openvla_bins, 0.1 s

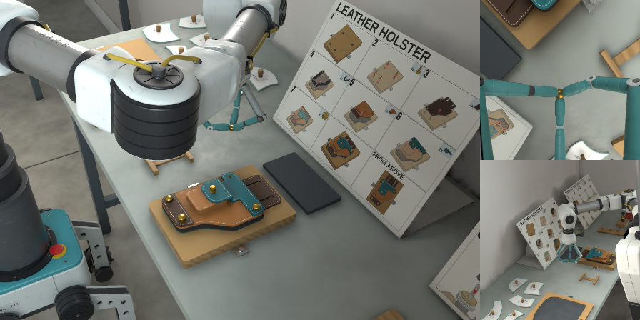R -16 -50 1092, 2 76 65, -75 -42 51, 9, tips 0 -10 167, 9 5 166, -10 6 167. Base. Camera 704, 0 -76 -64

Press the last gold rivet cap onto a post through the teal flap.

128 138 113 128 132 132 0 128 128 128 128 128 128 128 128 128 128 128 128
